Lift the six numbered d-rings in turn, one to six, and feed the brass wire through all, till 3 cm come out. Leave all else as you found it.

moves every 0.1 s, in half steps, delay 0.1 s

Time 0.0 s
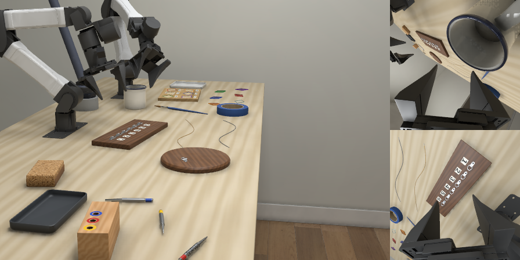C514 R438569635538591485416528454075 L451577725517561423560556557075

hold
R493494492504518500500
R480482482511544500500
R475472476519572499500
R476460473524590497500
R481456473527602493500
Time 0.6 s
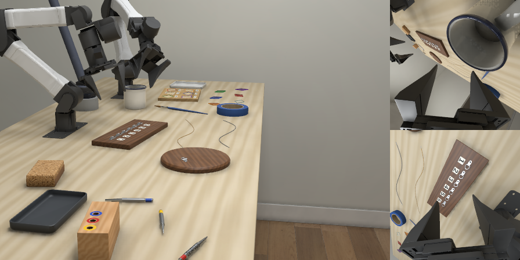C514 R437568635536592485411529464075 L451577725517561423560556557075

R482464477527608493500
R484472483527610493500
R487478488527612493500
R491482493527612491500
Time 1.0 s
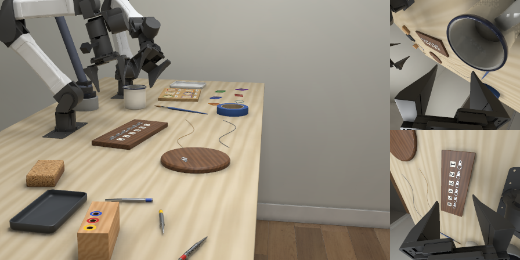C514 R437563632531593483406533508075 L451577725517561423560556557075

R494484496524614490500
R500486500522614491500
R504490505521614489500
R510490509519614488500
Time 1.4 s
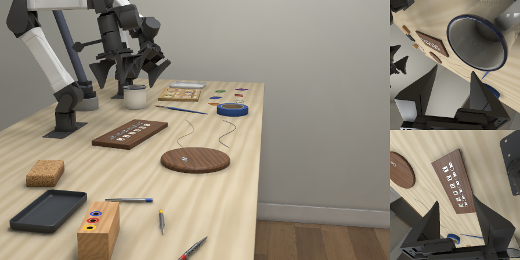C514 R437562632526595481419532549075 L451577725517561423560556557075

R513494512519614488500
R527494513517614484500
R546496512518616480500
R557498512514616477500
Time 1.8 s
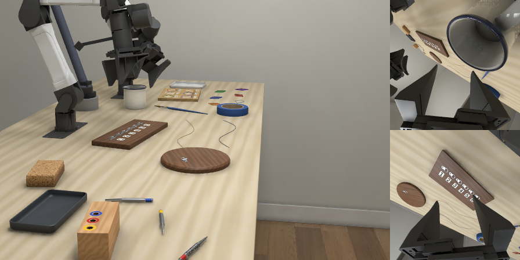C514 R440561633520596480452527583075 L451577725517561423560556557075

R560502510514616477500
R564508509513614478500
R568512507511614478500
R573514505511614478500
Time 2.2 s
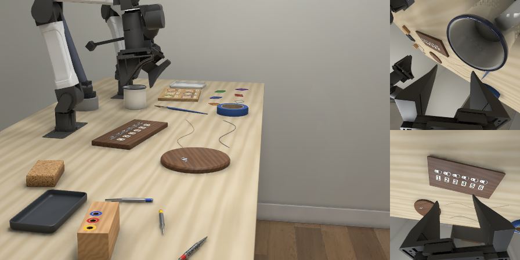C514 R446563636515597479505520598075 L451577725517561423560556557075

R578518501509614479500
R583522497507616480500
R586526493507616480500
R591530491504616479500
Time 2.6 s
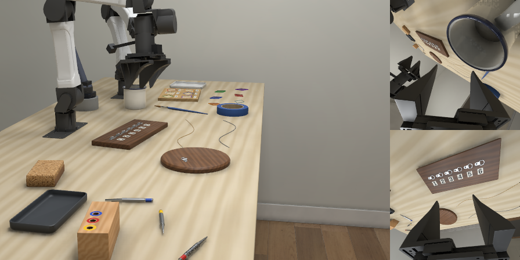C514 R454566637510597479551513585075 L451577725517561423560556557075

R594532488502616480500
R598534482500616478500
R602538476500616478500
R603544467498616479500
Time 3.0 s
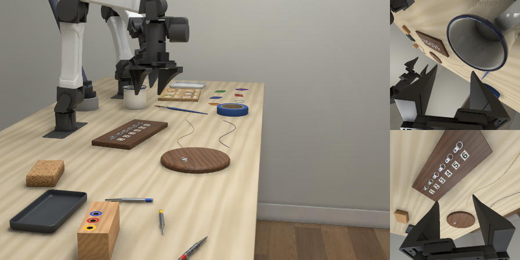C514 R464571637504598479585508552075 L451577725517561423560556557075

R603550460497616477500
R600556455495612478500
R598564449494606479500
R580574452494594485500
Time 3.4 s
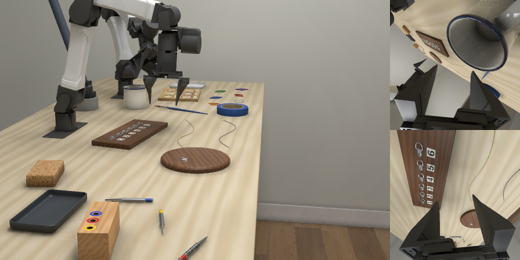C514 R476578634499598479600502505075 L451577725517561423560556557075

R553586459493578494500
R526582468496558500500
R506572478495540504500
R494558485496526506500
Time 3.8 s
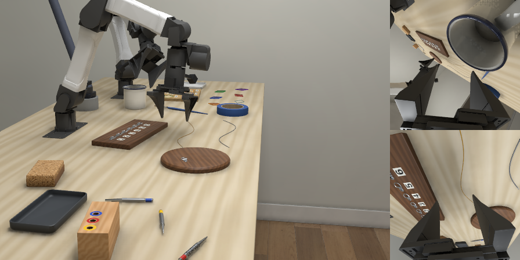C514 R484589630494598480595499469075 L451577725517561423560556557075

R491544489
hold
hold
R500522489498506501482
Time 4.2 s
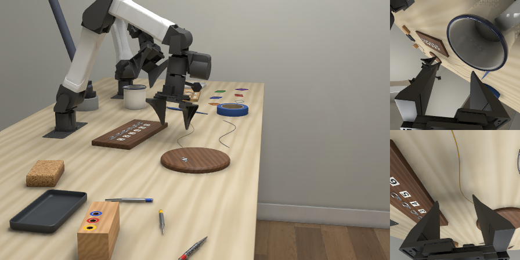C514 R483593630491598481592500460075 L451577725517561423560556557075

R519518499503508490500
R537516506509510479474
R541526511513510478500
R536538514514510481490
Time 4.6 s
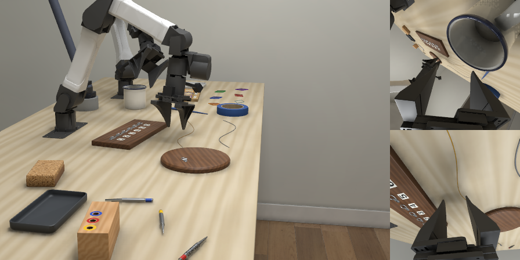C514 R484594629493598480591499459046 L451577725517561423560556557075

R524548512514510486500
R513556510512508493500
R507556512
R503552514508504499500
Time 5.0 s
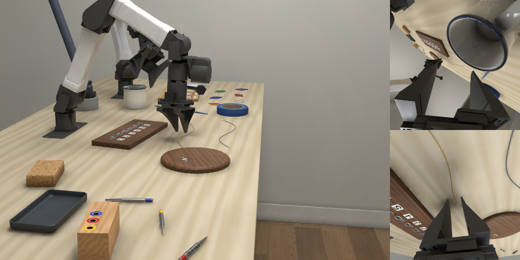C514 R488598631500599485590493456026 L451577725517561423560556557075

R502548514507502501500
R496542512505502502497
R496536510
R497536508505502502477
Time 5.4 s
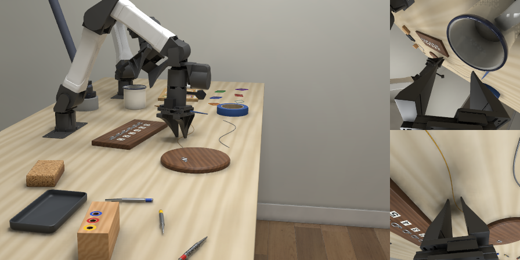C514 R488601632500599486590494456023 L451577725517561423560556557075

hold
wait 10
R494512502
R491490495504500500500
R489466489504498498500
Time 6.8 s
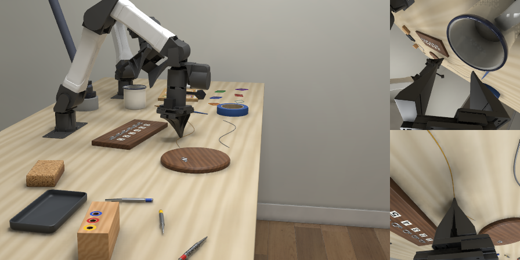C514 R488601632500599486590494456000 L451577725517561423560556557075

R482446482503498497500
R459442456504506498500
R438440432506516498500
R418446415505524496500
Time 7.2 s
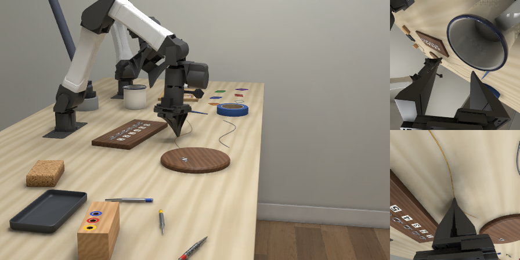C514 R486599629499599487589495455000 L451577725517561423560556557075

R401460411505526496500
R393474416505526496500
R396480419503526492500
R397482427501524491500
